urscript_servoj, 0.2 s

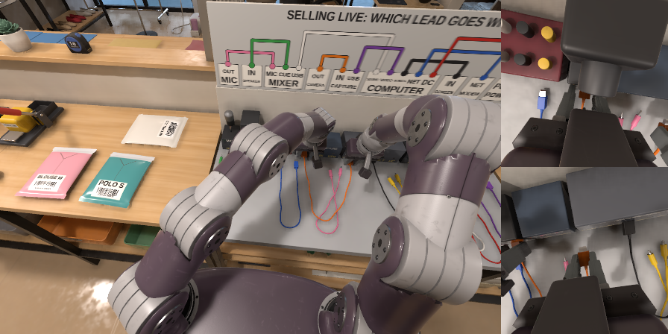R joints 13 26 12 98 11 25 -23, 536 -278 64, 34 1 -94, 1 -100 -1, 20. L joints -36 53 10 54 -16 48 45, 577 -129 37, 34 0 -94, 0 -100 0, 34. Torso joints 640. Base. Camera 18 6 649, 61 7 -79, 11 -99 0
servoj([0.2215, 0.4622, 0.2138, 1.7070, 0.1979, 0.4277, -0.3968]) # right
rq_move(201) # right
servoj([-0.6244, 0.9319, 0.1664, 0.9418, -0.2711, 0.8328, 0.7823]) # left
rq_move(164) # left
set_torso([0.640])
set_base([0.000, 0.000, 0.0000])

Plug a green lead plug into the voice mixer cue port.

servoj([0.2199, 0.4621, 0.2137, 1.7072, 0.1968, 0.4271, -0.3946]) # right
rq_move(255) # right
servoj([-0.6279, 0.8964, 0.1644, 0.9612, -0.2681, 0.8508, 0.7802]) # left
set_base([0.000, 0.000, -0.0001])
